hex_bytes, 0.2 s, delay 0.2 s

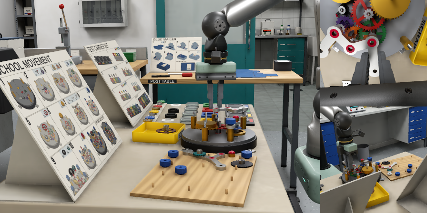R 153 239 1239, 0 100 0, -100 0 2, 13. Base. Camera 337, 0 19 98, 100 2 0

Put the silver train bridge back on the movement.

7FF80588C800800800FFF800800800
